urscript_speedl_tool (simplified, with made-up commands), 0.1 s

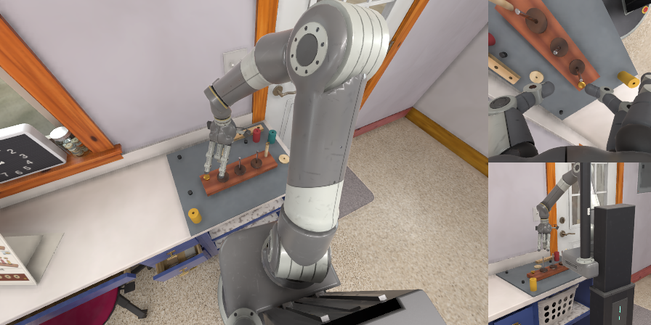R -77 656 506, -1 100 -2, -32 -3 -95, 53, tips 0 -39 163, 30 124 158, 0 38 167, -30 125 157. Base. Head -15 56. Camera 1661, 0 82 57, 100 0 0

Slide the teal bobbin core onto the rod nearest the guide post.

speedl(in_tool([0.085, -0.221, 0.031, -0.04, 0.00, 0.38]), a=5)
rq_move(167)
set_thumb([0.000, 0.023, -0.013])
set_index([0.000, 0.000, 0.000])
set_middle([0.000, 0.016, 0.038])
set_ring([0.000, 0.000, 0.000])
set_base([0.000, 0.000, 0.00])
set_head([0.00, 0.00])
